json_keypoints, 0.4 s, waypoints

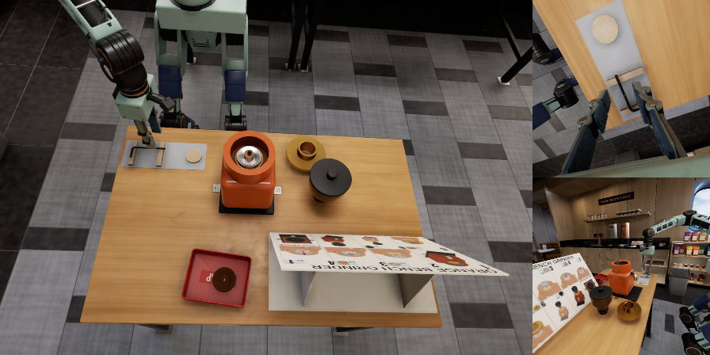R 493 -69 89, 0 0 -100, 99 -12 0, 40. Base. Camera 1004 183 850, -46 6 -89, -1 100 8
{"arm": {"points": [492.4, -68.6, 208.5, 462.8, -65.1, 88.5, 522.4, -72.6, 88.6]}, "base": [0.0, 0.0, 0.000]}

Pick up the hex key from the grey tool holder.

{"arm": {"points": [485.2, -86.2, 178.1, 455.4, -87.2, 58.0, 515.5, -87.1, 58.1]}, "base": [0.1, 0.0, 0.000]}
